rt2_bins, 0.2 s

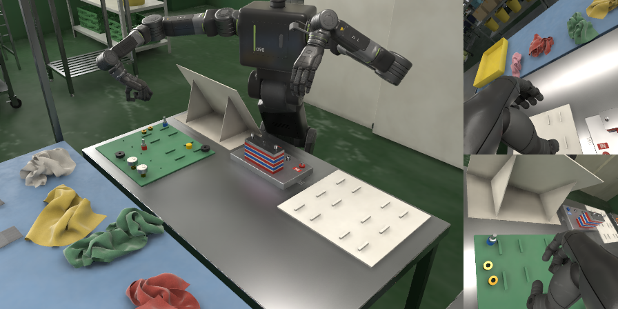R 340 -488 177, 1 0 -100, -43 90 0, 20, tips 17 23 106, 17 71 108, 6 44 75, -10 40 66, -22 39 59. L 399 237 387, 0 0 -100, -98 18 0, 67, tips 15 -5 125, 21 -88 126, 4 -88 125, -12 -88 122, -27 -87 110. Base. Camera 1728 618 968, -77 -37 -52, -43 90 -2

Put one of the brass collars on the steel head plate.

0 105 124 98 128 128 132 202 128 128 128 128 128 128 128 128 128 128 128 128 128 128 128 128 128 128 128 128 128 76 128 128 128 128 128 128 128 128 128 128 128 128 128 128 128 128 128 128
